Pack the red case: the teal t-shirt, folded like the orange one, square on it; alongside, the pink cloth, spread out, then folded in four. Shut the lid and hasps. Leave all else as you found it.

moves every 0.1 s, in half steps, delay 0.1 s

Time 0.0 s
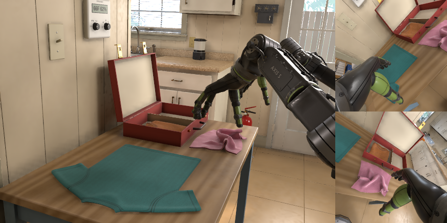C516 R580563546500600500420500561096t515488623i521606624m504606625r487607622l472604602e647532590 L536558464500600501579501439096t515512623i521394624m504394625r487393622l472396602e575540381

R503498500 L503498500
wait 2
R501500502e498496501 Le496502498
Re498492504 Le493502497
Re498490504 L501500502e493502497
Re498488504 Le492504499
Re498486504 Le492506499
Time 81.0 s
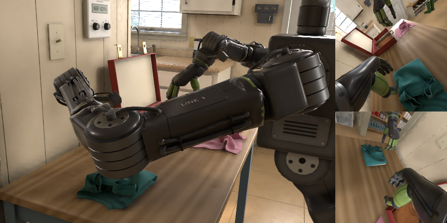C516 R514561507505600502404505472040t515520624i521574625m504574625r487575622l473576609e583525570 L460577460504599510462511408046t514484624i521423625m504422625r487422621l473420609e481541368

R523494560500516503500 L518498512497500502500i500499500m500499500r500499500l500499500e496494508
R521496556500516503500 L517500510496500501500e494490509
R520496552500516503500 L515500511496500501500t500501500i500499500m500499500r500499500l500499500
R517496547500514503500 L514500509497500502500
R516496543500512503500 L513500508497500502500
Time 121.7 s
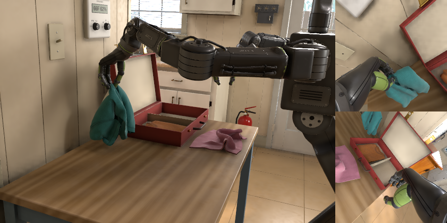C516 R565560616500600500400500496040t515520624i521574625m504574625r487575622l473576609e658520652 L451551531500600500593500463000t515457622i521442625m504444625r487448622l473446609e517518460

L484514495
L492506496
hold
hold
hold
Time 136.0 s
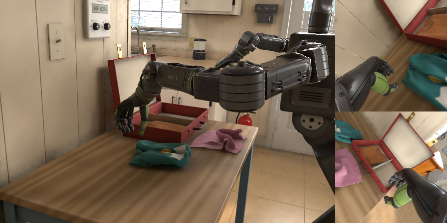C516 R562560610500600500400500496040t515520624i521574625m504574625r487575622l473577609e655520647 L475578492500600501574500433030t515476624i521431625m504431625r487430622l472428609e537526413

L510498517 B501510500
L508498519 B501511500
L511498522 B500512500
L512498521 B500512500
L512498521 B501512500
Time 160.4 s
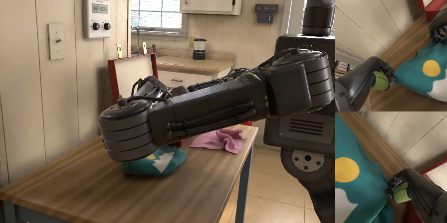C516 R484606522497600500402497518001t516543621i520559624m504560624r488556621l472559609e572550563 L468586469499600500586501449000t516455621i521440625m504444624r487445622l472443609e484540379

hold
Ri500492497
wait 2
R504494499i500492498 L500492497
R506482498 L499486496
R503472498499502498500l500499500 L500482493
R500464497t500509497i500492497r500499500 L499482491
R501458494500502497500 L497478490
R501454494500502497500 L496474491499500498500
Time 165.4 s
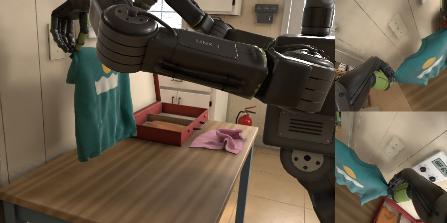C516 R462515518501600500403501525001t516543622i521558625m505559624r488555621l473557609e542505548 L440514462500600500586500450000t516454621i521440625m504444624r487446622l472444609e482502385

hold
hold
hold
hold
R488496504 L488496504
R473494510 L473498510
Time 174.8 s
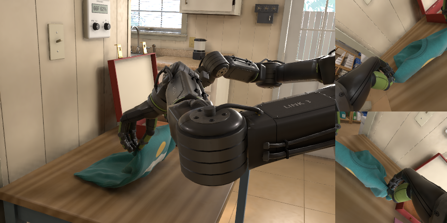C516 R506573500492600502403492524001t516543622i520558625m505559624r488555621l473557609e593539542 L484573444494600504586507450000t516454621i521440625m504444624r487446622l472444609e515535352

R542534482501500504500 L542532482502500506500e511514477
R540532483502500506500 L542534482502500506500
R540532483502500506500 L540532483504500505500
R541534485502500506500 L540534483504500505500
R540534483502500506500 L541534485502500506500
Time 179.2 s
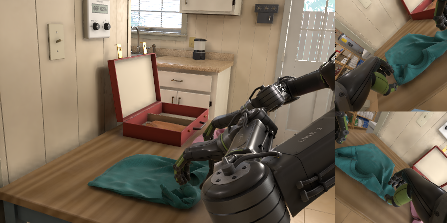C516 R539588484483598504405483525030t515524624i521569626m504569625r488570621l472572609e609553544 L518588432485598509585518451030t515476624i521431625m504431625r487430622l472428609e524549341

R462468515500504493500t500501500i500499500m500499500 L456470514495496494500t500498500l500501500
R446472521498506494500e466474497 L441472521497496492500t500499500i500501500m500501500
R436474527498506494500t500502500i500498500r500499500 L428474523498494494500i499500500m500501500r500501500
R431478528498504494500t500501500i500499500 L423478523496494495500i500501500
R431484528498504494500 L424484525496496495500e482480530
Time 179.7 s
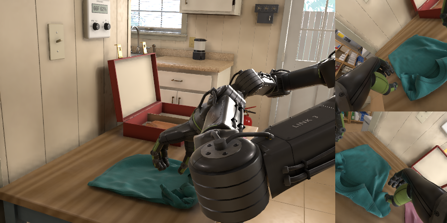C516 R525581489490599503405490529027t515526624i521567626m504568625r488569621l472571609e601547543 L503581437491599505588510454028t515474624i521431625m504431625r487431621l472429609e520543346

R436492527499506496500 L430490523498496497500
R443496524499506498500 L438498520499494498500
R446502521499506498500 L441502518499494498500
R448506520499504498500 L443506517500496500500
R452510520500504500500 L446508517500496500500
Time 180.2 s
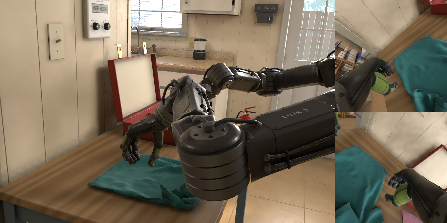C516 R508580496495600501406495534027t515526624i521567626m504568625r488568621l472571609e592545539 L484580443495600502591505458027t515474624i521432625m504432625r487432621l472429609e516540354

R454510518500504500500e474494484 L450512516500496500500
R459512515500504500500 L456512514500496500500
R463514514500504500500 L461514511500496500500
R471514511 L467512509500496500500
R477510509500502500500 L474510509e497498520
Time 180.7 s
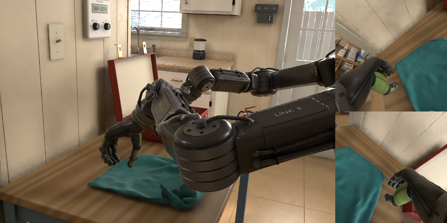C516 R496584501497600501407496537027t515526624i521567626m504568625r488568621l472571609e586545535 L471584447496600501592504461027t515474624i521432625m504432625r487432621l472429609e515541361

R486506505 L486504505
hold
hold
hold
B501500500
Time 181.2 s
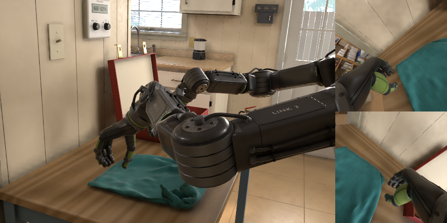C516 R494586502497600501407496538027t515526624i521567626m504568625r488568621l472571609e584545534 L468585448496600501592504462027t515474624i521432625m504432625r487432621l472429609e514541363

B507500500
L500500500 B519501499
B530502498
B536502498
B533502499
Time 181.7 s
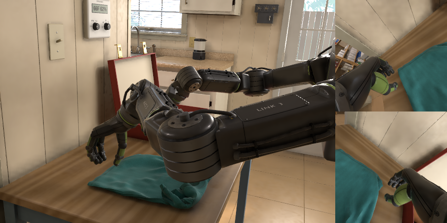C516 R486586505496600501408496538027t515526624i521567626m504568625r488568621l472571609e577545536 L460585452496600501592505461027t515474624i521432625m504432625r487432621l472429609e507541367

B525501499
B512500499
L515486494501500502500
hold
L504496499
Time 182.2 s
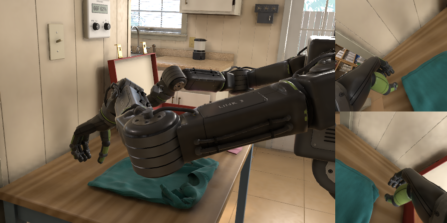C516 R477585508496600501408496538027t515526624i521567626m504568625r488568621l472571609e568545540 L451585455496600501592504461027t515474624i521432625m504432625r487432621l472429609e497541369

hold
R492504503
hold
hold
hold
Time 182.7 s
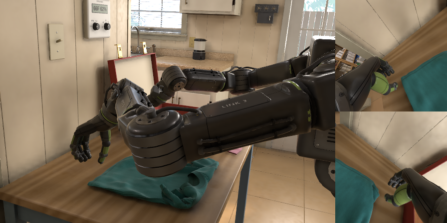C516 R477586509497600501408497538027t515526624i521567626m504568625r488568621l472571609e568545540 L451586456496600501592504461027t515474624i521432625m504432625r487432621l472429609e497541370

hold
R502508496m500499500l500499500 L503508500t500499500l500501500
R501520494t500501500i500499500r500499500l500498500 L502520503
R501528492m500498500 L505528504i500501500m500501500
R501532492i500498500m500499500r500498500l500498500 L505532504500498500500i499500500m500501500r500501500l500501500
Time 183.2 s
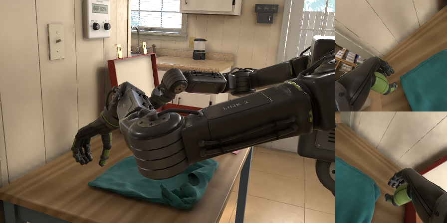C516 R477589508497600501408496538026t515526624i521567626m504567625r488568621l472570609e568547539 L451589456496600501592504461027t515474624i521432625m504432625r487432621l472430609e497542370

R504534492t500505499i500496499m500498499 L504536502i500501500m500501500
R505536494500498500500t500501500i500499500m500499500 L506536501
R504534495 L504534502
R502532496 L504532502
R500526497 L502524499
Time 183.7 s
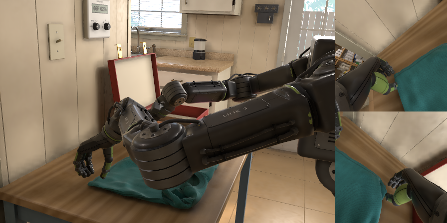C516 R477599506497600501407497537022t515528624i521565626m504566625r488566621l472568609e569551537 L452599457497600501592504462026t515473624i521433625m504433625r487433621l472431609e499547372

R503518498 L502518499
R503508498 L503508500
hold
L502498499
hold
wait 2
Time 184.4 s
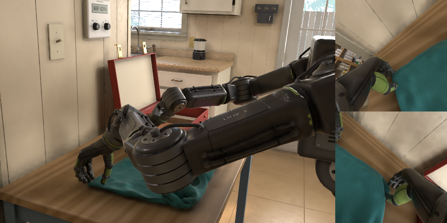C516 R478603506497600501407497537022t515528624i521565626m504566625r488566621l472568609e569553536 L452603457496600501592504462026t515473624i521433625m504433625r487433621l472431609e500549372

hold
R500496500
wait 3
R503500500 L502500499
R503504500 L502504499
R503508500 L503506500
R502508499 L503508500
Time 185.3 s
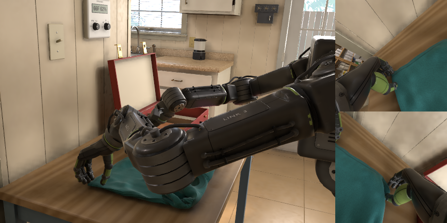C516 R477603506497600501407497537022t515528624i521565626m504566625r488566621l472568609e569554536 L452603457496600501592504462026t515473624i521433625m504433625r487433621l472431609e500549372

R502508499 L502508499
R502508499 L502508499
R504508499502502499500 L503508500
R502496499500500500500 L502498499
R500494500
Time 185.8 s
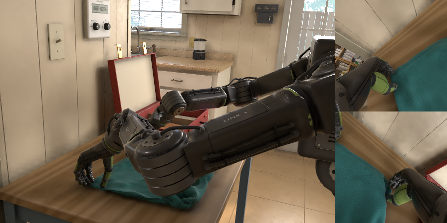C516 R478606506497600502407497538022t515528624i521565626m504566625r488566621l472568609e569555536 L452605457496600501592504462026t514474624i521433625m504433625r487433621l472431609e500550373

hold
L503498500
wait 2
Lt501500500
L503500500
R502502499 L503502500
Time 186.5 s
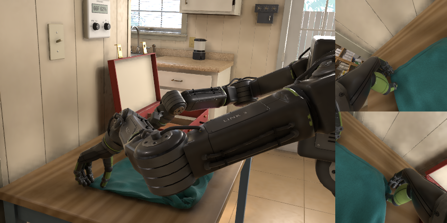C516 R477605506497600501407497537022t515528624i521565626m504566625r488566621l472568609e569555536 L452605457496600501592504462025t515473624i521433625m504433625r487433621l472431609e500550373

R502504499 L503504500
R502504499
R503504500
R503506500502502499500 L502504499
hold
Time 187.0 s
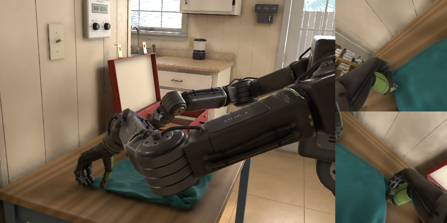C516 R477606506497600501407497537022t515528624i521565626m504566625r488566621l472568609e569555536 L452605457496600501592504462025t515473624i521433625m504433625r487433621l472431609e500550373

R501504502500500500500t500501500i500499500m500498500r500498500l500498500 Lt501499500i500501500m500502500r500501500l500502500
R503504500t501505499i500496499r500493500l500493500 L503506498t501494499i500503500r500505500l500506500
R504504499t501511497i500493498m500497499 L506506498t502487497i500506499m500503499r500505500
R504504499t502517495i500490497m500496498r500495500 Lt502481494i499509497m500504498r500505500
R504504499t501515495m500496498l501498500 L505504496i499508498m500504499l500502500
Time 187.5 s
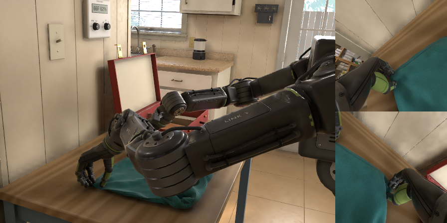C516 R478606506497600501407497538011t515535622i521560624m504563625r488560621l472562609e569555535 L453605457496600501592504462014t516465622i521437625m504435625r487437621l472436609e500551373

R506502498i500495499m500497499r500498500 L506502495t501492497m500503499r500502500l500502500
Rm500498500l500498500 L508502497i500504499m500502500r500502500
R506502498i500495499m500498500r500498500 L506504495499498498500t500496500m500502500l500502500
R506504498t501506499m500497500r500498500l500498500 L506504495i500505499m500502500r500502500
R508504497i499494498l500498500 L508504497t500495499m500502500l500502500
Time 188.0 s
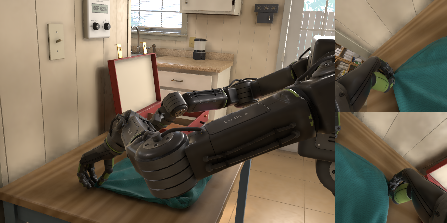C516 R478607506497600501408496538000t516543620i521557624m504559624r488557621l472559609e570556536 L453606456497600501593504463000t516456620i520441624m504440624r487441621l472439609e501551372

R508504497t501507498i499493498m500497499r500498500l500498500 L508506497i500507499m500503500r500502500l500502500
Rt501507497i499492498m500497499r500498500l500498500 L506506495t501494498i500507498r500502500l500502500
R506506498t501508497m500497499l500498500 L506506495r500502500l500502500
Lt501493498i500508498m500502500r500502500l500502500
Ri500492497m500497499r500499500
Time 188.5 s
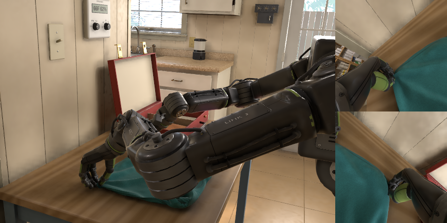C516 R479606505496600501408496538000t516544621i520556625m504557624r488554621l472556609e570556536 L454606456496600502593504463000t516455621i521441624m504443624r487444621l472442609e501551372

Rt501508497r500498500l500499500 Lm500502499r500502500l500502500
Ri500493498 Lt500492497i499509497m500503499r500502500l500502500
Rt501506498
Rl500499500 L505506496
Rt501507498m501497500 Lt501491497i500510497
R504506499
Rt501508497i499493497r500499500l501499500 Lr500501500l500501500
Ri499492497m500496499 Lt501490496m500502499
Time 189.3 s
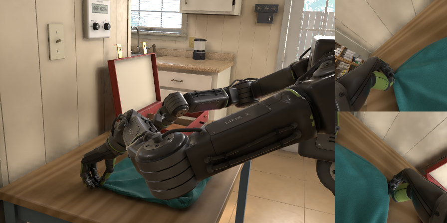C516 R479606505496600501408496538000t516546621i521554625m505556624r488552621l472554609e571556536 L454605456496600502593504463000t516455622i521441625m504445624r487446621l472445609e501551372

Rl500499500 Li499511496
R504504499r500499500 L503506498r500501500
R506496501l500499500 L504496495
R507484503 L505484494
R508470504 L506470491499502498500
R510460503t502509497i500492497 L509460491
R511456502 L511456492
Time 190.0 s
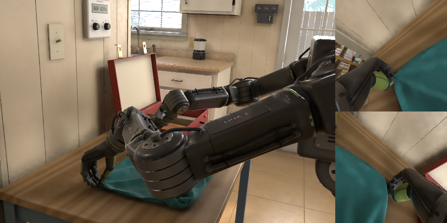C516 R480604506497600501407497538000t515546621i521554625m504555625r488551621l472553609e571555537 L455603455497600501592503462000t516455622i520441625m504445623r487448621l472445609e500550370

R511452502r500499500 L514454492501500502500
R514450502i499491497m500496498l500499500 L516450491
R517448500501500502500 L517448490
R519448499 L520448490
R520448498t502509496m500496498e502474513 L525448490501500502500e493476487
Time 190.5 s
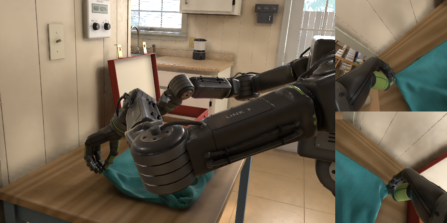C516 R483591507496600502408496538000t515546621i522554625m504555625r488550621l472552609e572550541 L458590452496600501592504462000t516455622i520441625m504445623r487448621l472445609e499545366

R523448498r500499500 L525450487
R525448497501500502500i499491496 L525452487
R525452494t502509496 L526454488498500501500
R525456494 L526456488
R518466494t500496503i499496500m500498502r500498500l500497500 L523466491500500500500
